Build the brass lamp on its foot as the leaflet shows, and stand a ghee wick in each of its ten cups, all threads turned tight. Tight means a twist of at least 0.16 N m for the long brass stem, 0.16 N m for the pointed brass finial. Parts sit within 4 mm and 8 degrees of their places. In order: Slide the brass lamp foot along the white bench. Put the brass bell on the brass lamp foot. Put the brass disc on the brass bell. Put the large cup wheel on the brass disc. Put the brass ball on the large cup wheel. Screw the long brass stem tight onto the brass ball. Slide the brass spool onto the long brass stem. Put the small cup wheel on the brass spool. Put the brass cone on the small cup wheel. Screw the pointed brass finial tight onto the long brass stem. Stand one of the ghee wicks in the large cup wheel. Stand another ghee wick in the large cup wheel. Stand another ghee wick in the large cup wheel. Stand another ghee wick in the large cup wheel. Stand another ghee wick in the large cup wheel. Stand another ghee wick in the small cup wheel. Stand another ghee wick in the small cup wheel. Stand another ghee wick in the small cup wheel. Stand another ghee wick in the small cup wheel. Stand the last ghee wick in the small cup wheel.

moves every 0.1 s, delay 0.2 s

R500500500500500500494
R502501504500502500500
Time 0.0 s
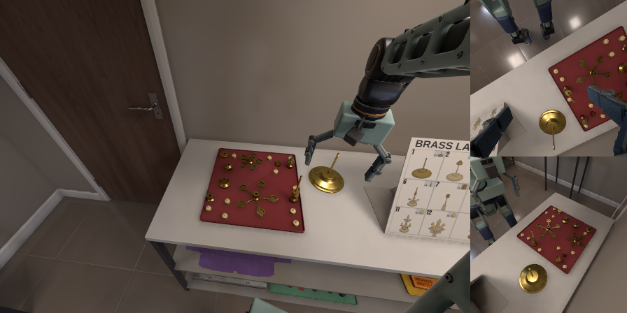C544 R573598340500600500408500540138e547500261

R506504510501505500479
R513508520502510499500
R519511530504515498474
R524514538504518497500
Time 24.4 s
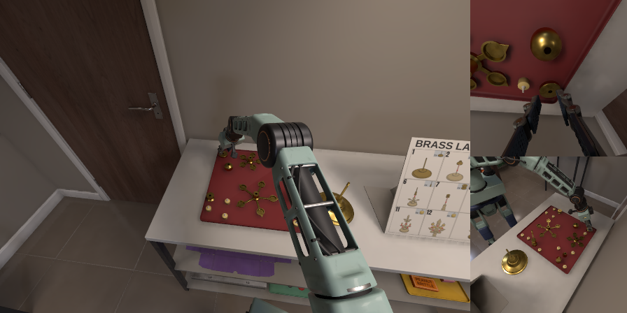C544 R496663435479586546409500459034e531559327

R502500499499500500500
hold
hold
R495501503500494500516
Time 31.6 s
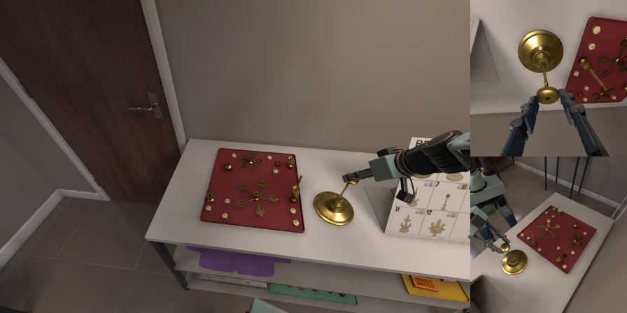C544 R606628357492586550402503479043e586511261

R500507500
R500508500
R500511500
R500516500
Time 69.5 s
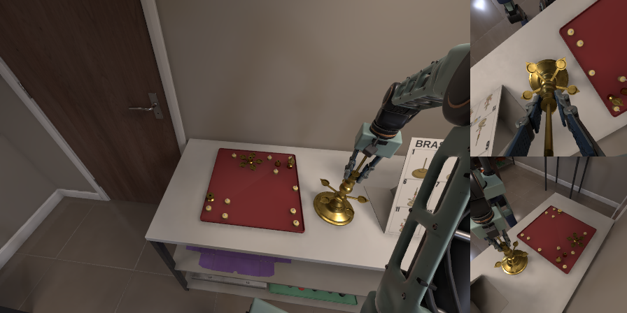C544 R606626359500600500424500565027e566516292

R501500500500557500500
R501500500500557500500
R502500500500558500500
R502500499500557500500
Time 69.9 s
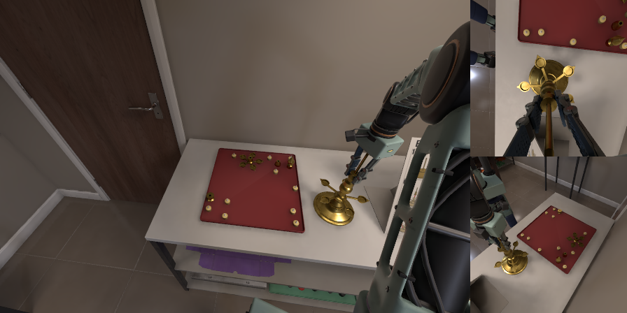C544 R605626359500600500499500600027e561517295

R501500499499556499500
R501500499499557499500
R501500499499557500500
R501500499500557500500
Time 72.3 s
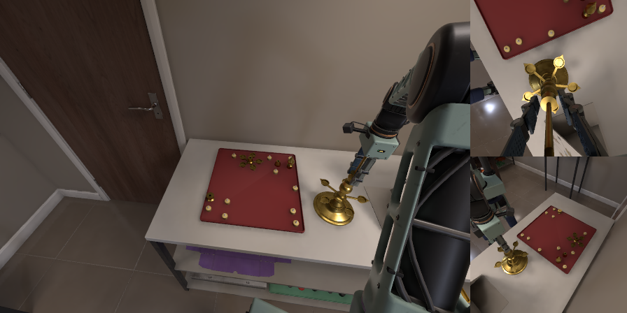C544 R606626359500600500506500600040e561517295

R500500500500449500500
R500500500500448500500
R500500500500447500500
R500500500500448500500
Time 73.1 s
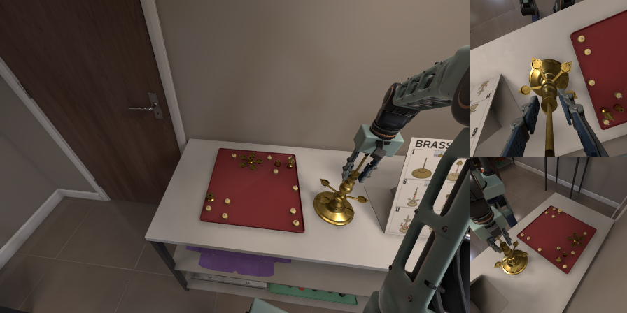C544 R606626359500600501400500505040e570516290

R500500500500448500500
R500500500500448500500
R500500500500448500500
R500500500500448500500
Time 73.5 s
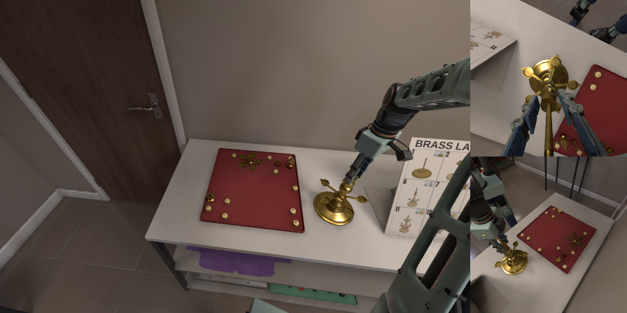C544 R606626359500600501433501426040e575516288

R500500500500448500500
R500501500500448500500
R500501500500447500500
R500500500500451500460
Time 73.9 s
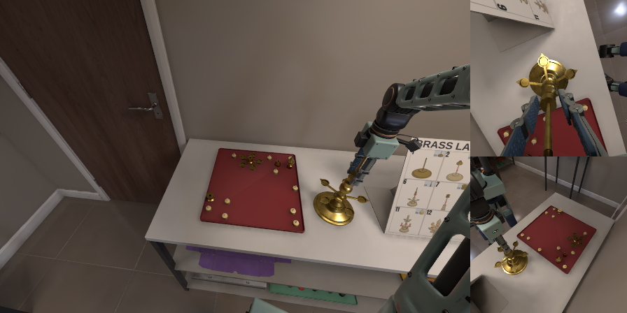C544 R606626359500600500495500400040e580517285

R500499500500469500500
R500500500
R500500500500499500500
R500500499500504500500
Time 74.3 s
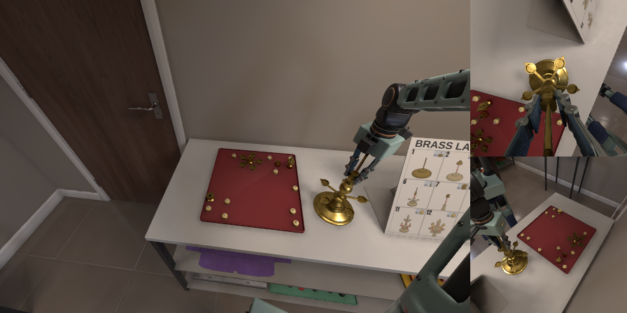C544 R606626359500600500541500409027e583518284

R500501499500524500500
R500501499500546500500
R500501499500556500500
R500501499500557500500
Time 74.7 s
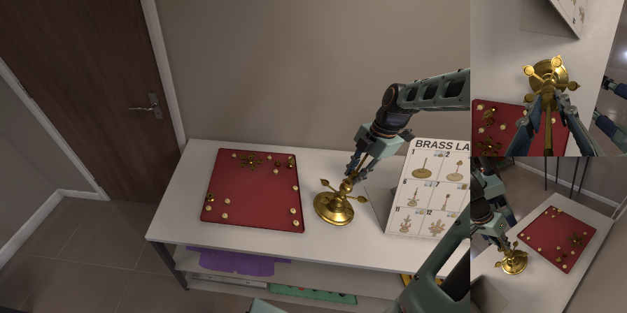C544 R606626359500600500507500400027e581517285

R500501500500556500500
R500501500499556500500
R500500500499556500500
R500500500500557500500
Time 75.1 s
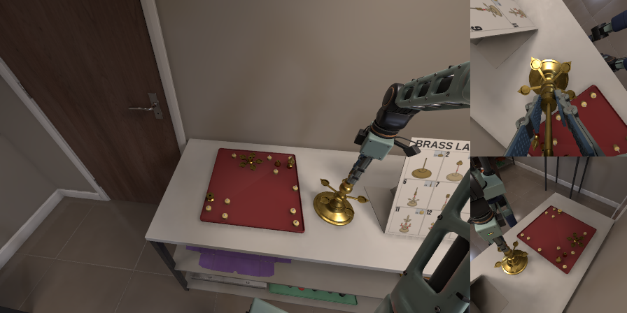C544 R606626359500600500430500429027e575516288

R500500500500557500500
R500500500500558500500
R500500500500558500500
R501500500500556500500
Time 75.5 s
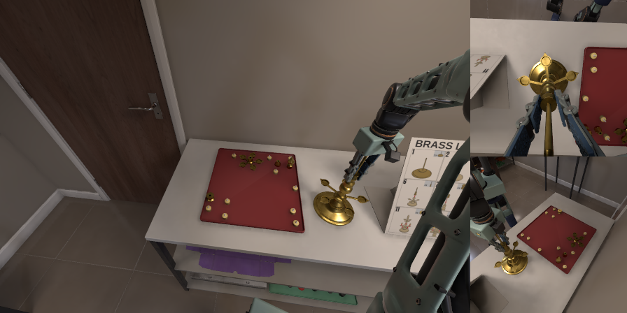C544 R606626359500600500400500508027e570516290

R501500500500556500500
R501500500500557500500
R501500500500556500500
R501500500500558500500
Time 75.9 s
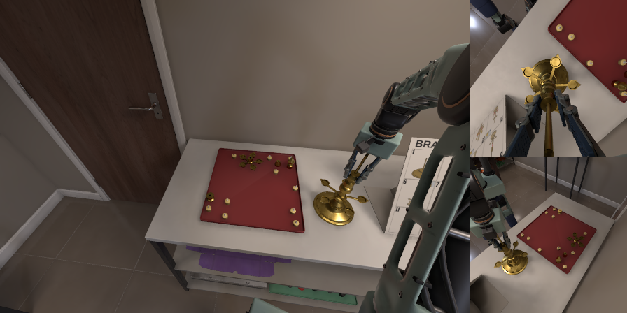C544 R606626359500600500440500580027e565516293

R501500500500557500500
R501500499500556500500
R501500499500556500500
R501500499500558500500
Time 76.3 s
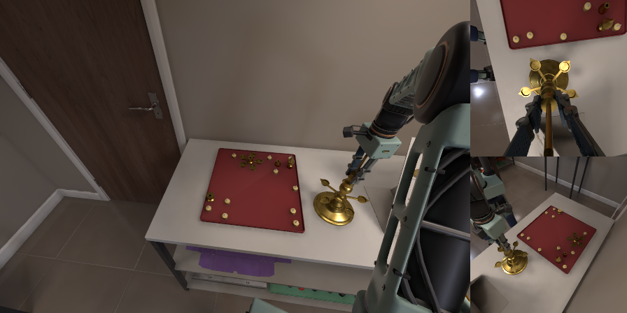C544 R605626359500600500521500598027e560517296

R501500499500556500500
R501500499499556500500
R501500499499557500500
R501500499499553500500
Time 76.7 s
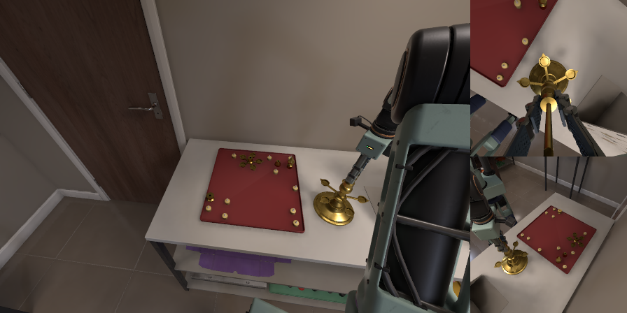C544 R606626359499600501588500548027e555518299

R500500499499533500500
R500500499499511500500
hold
hold
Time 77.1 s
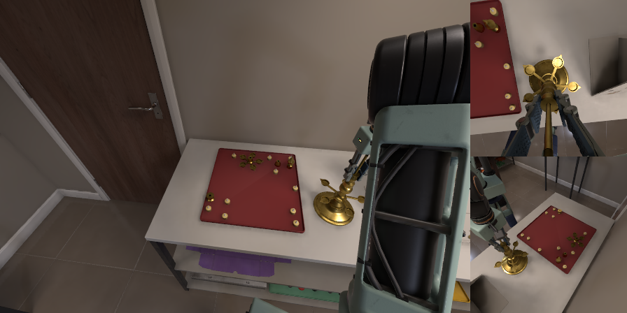C544 R605626359500600500600500498027e551520301

R500500499500500500513
hold
hold
hold
R500500500500496500500
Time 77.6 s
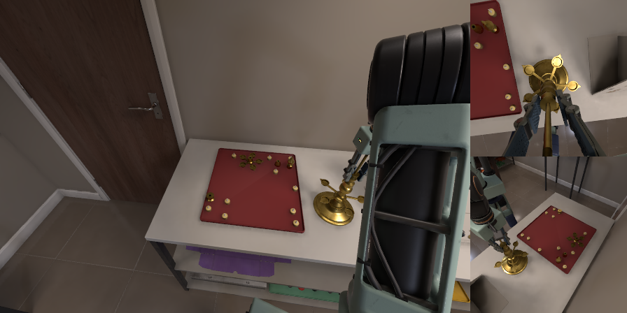C544 R606626359500600501600500498040e551520301

R500500500500478500500
R500500500500458500500
R500500500500449500500
R500500500500448500500
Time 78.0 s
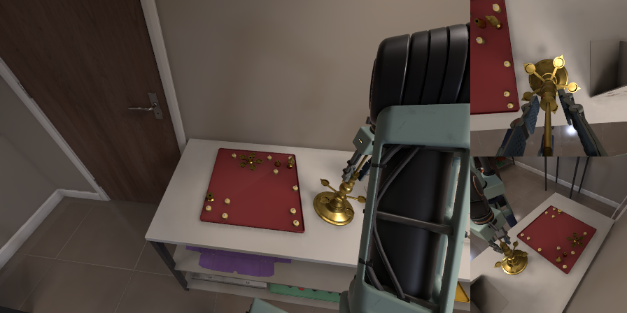C544 R606626359500600500598500521040e554519300

R500500500500447500500
R500500500500448500500
R500500500500448500500
R500500500500447500500
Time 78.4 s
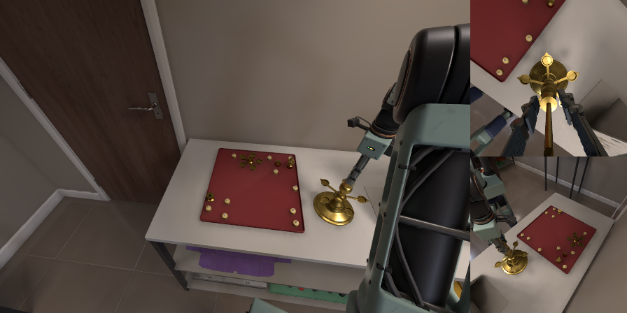C544 R606626359500600500546500589040e558517297

R500500500500448500500
R500500500500448500500
R500500500500447500500
R500500500500448501500
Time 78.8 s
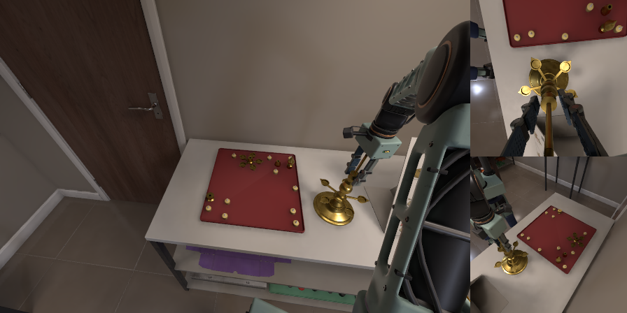C544 R606626359500600500477500597040e563516294

R500500500500449501500
R500500500500447500500
R500500500500448500500
R500500500500449500500
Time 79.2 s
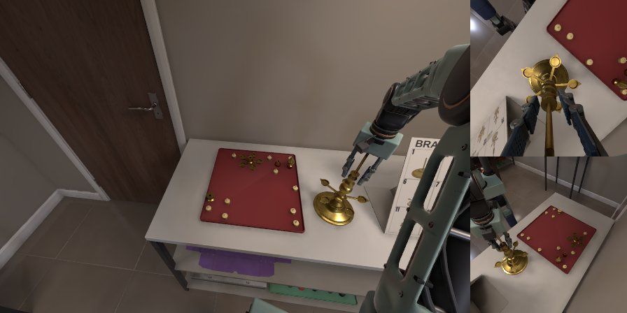C544 R606626359500600500415500552040e568516291

R500500500500448500500
R500500500500448500500
R500500500500448500500
R500500500500447500500
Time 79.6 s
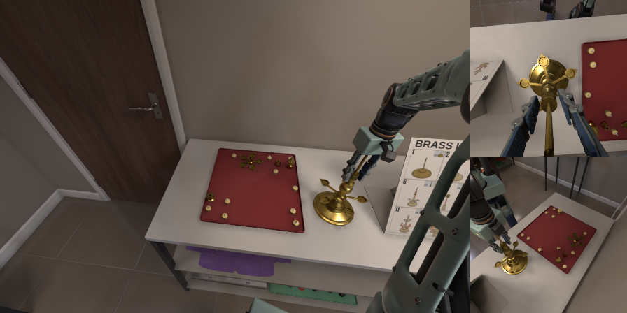C544 R606626359500600500403500476040e573516289

R500500500500448500500
R500500500500447500500
R500500500500448500500
R500501500500448500500
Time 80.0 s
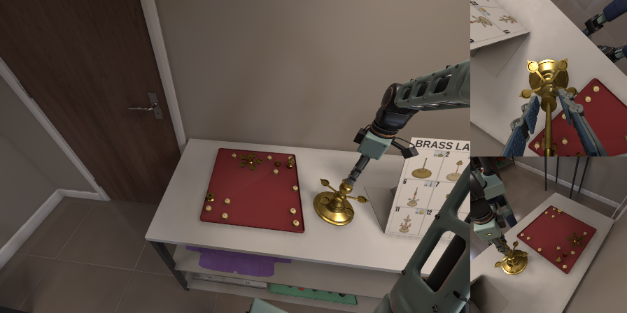C544 R606626359501600500449500414040e578517286

R500501500500448500500
R500500500500452500460
R500499500500469500500
hold
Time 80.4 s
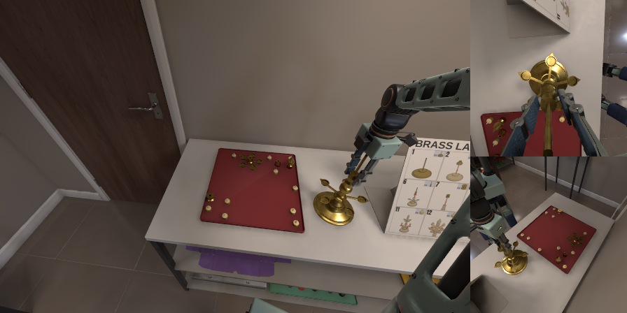C544 R606627359501600500525500403040e583518284

hold
hold
hold
R500501499500504500500
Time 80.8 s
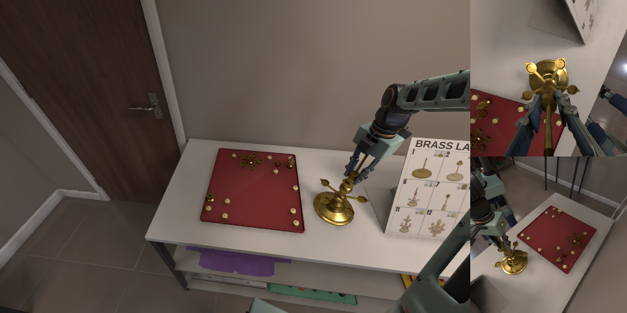C544 R606626359501600500542500409027e583518284

R500501499500524500500
R500501499500545500500
R500501499500555500500
R500501499500558500500
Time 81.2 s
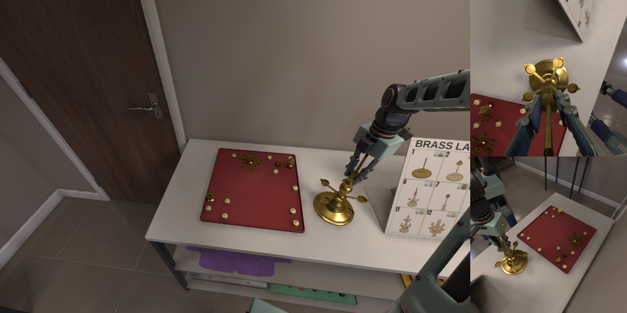C544 R606626359501600500519500402027e581518285

R500501499500558500500
R500501500500557500500
R500501500500556500500
R500501500500557500500
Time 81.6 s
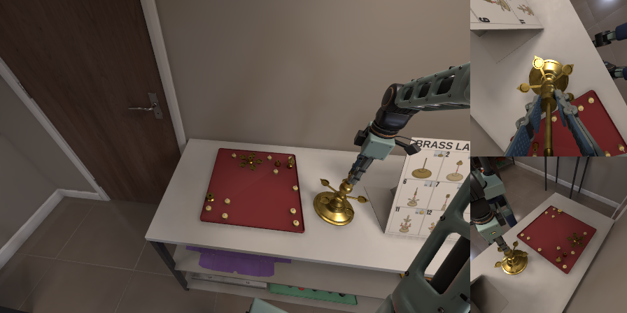C544 R606626359500600500438500422027e576517287

R500501500500557500500
R500501500500556500500
R500501500500557500500
R500501500500558500500
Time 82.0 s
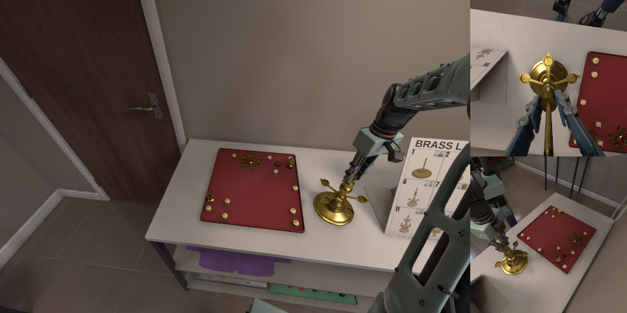C544 R606626359500600500400500495027e570516290

R501501500500557500500
R501501500500557500500
R501501500500557500500
R501501500500556500500
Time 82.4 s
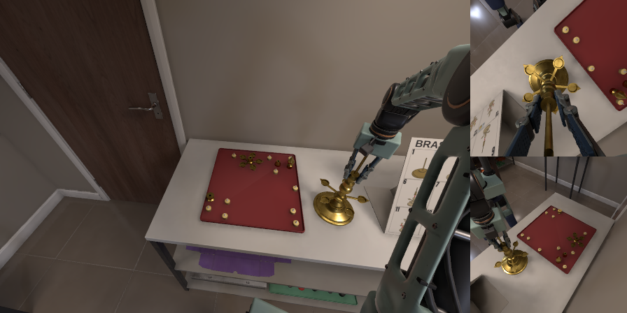C544 R606626359500600500432500573027e565516293

R501501500500557500500
R501501500500558500500
R501501499500557500500
R501501499500556500500
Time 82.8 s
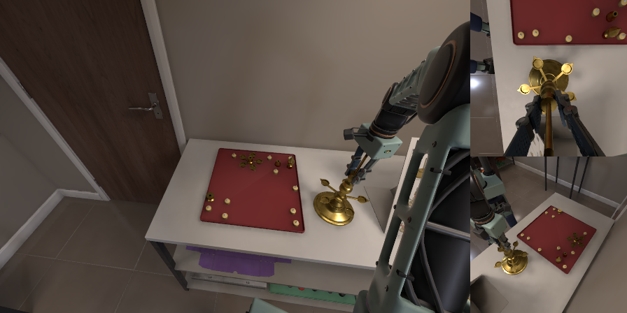C544 R606626359500600500522500598027e560517296

R501500499500557500500
R501500499499557499500
R501500499499556499500
R501500499500553500500
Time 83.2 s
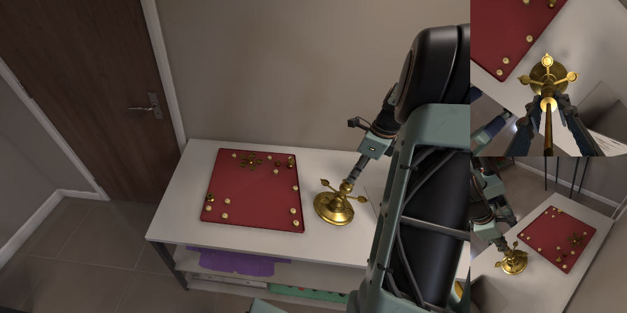C544 R605627359499600501582500557027e555518299

R500500499500534500500
hold
hold
R500500499499500500500
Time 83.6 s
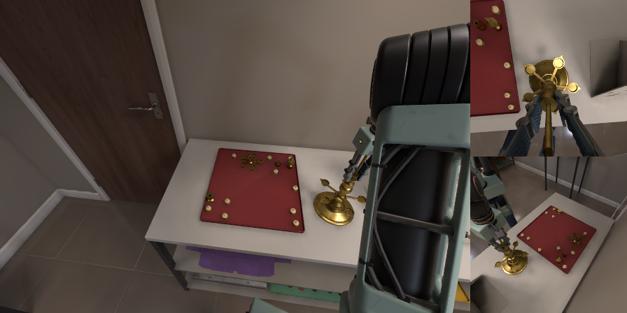C544 R606627359500600501600500499027e551520301

hold
hold
R500500499500499500513
hold
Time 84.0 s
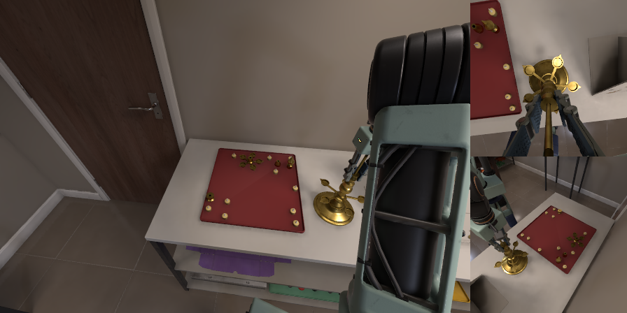C544 R606627359500600500600500499027e551520301

hold
hold
R500500500500496500500
R500500500500478500500
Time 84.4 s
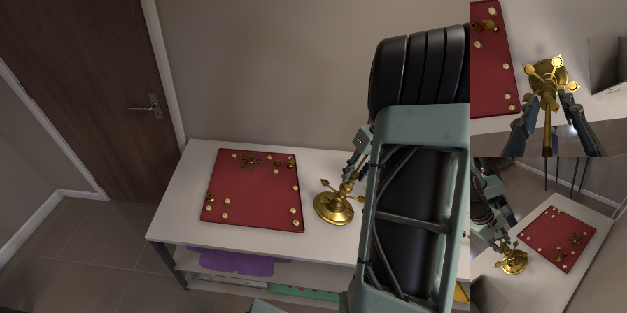C544 R606627359500600500600500499040e551520301

R500500500500459500500
R500500500500450500500
R500500500500447500500
R500500500500447500500
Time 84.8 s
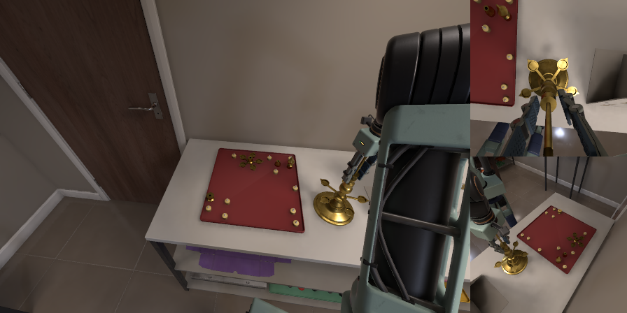C544 R606627359500600500592500540040e555518299

R501500500500447500500
R500500500500448500500
R500500500500447500500
R500500500500448500500
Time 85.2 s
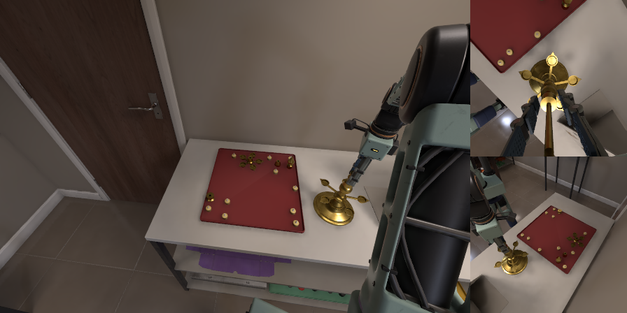C544 R606627359500600500535500593040e560517296

R500500500500448500500
R500500500500449500500
R500500500500449501500
R500500500500448501500
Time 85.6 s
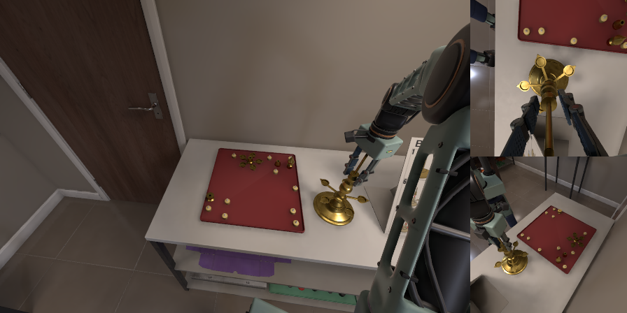C544 R606627359501600500458500591040e565516293

R500500500500447500500
R500500500500448500500
R500500500500447500500
R500500500500449500500
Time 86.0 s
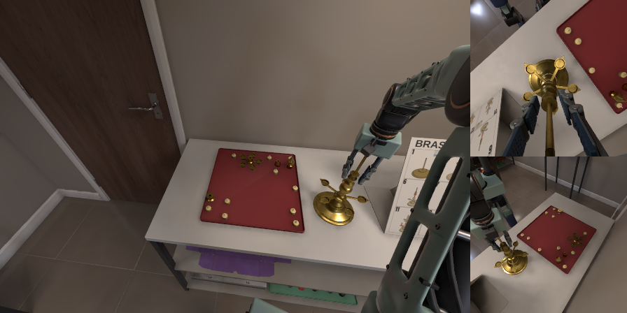C544 R606627359500600500406500534040e570516291

R500500500500448500500
R500500500500447500500
R500500500500448500500
R500500500500448500500
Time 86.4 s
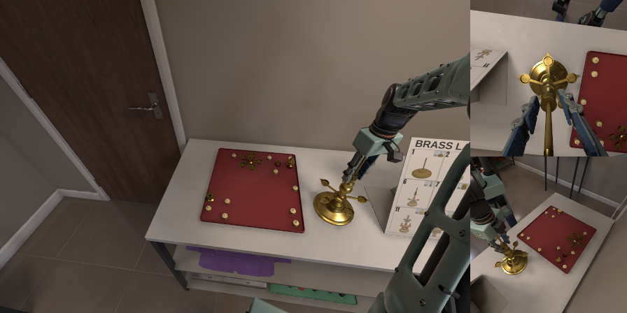C544 R606627359500600500410500457040e574516288

R500500500500448500500
R500500500500448500500
R500501500500448500500
R500500500500449500500
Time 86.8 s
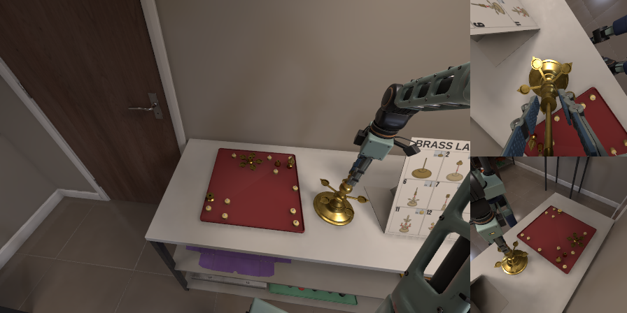C544 R606627359501600500477500403040e579517286

R500500500500451500460
R500500500500470500500
R500500500500489500500
hold
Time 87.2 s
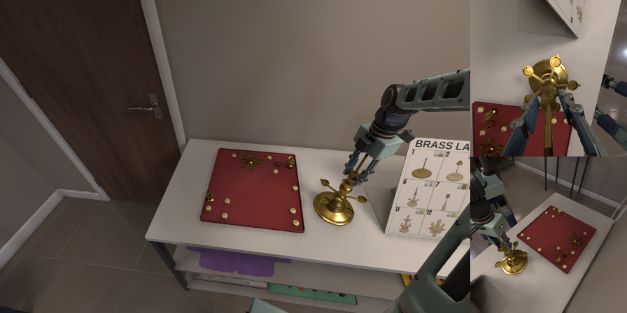C544 R606627359501600500539500408033e584518284

R500500499500504500500
R500500499500524500500
R500500499500545500500
R500500499500554500500
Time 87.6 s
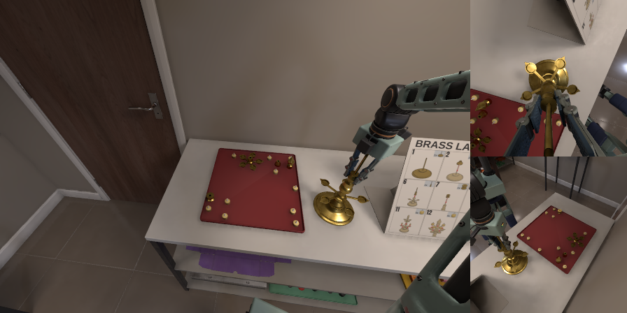C544 R606627359501600500536500407027e583518284

R500500499500555500500
R500500499500556500500
R500500500500555500500
R500500500500556500500
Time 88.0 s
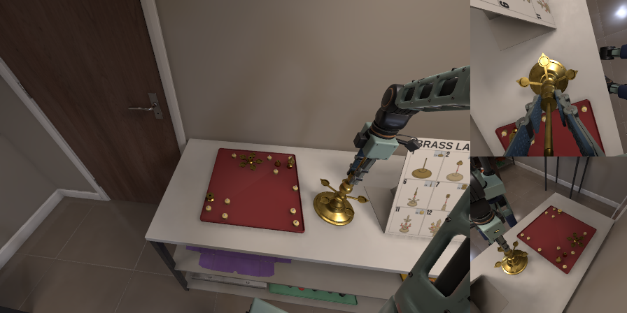C544 R606627359500600500459500409027e577517287

R500500500500555500500
R500500500500556500500
R500500500500555500500
R500500500500556500500
